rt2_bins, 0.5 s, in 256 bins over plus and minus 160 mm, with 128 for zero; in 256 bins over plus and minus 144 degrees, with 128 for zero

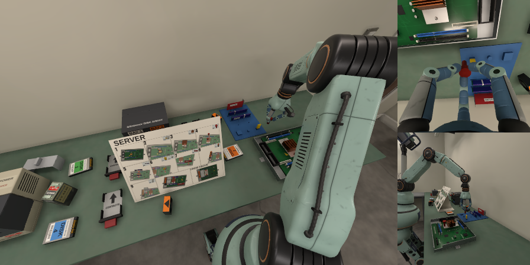R 459 -327 121, 1 -1 -100, 57 82 0, 19, tips 0 -14 146, 16 9 146, -16 10 146. Base. Camera 43 190 695, 59 -17 -79, -27 -96 0

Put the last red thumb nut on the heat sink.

0 74 95 138 128 128 167 248 128 128 128 128 128 128 128 128 128 128 128 128
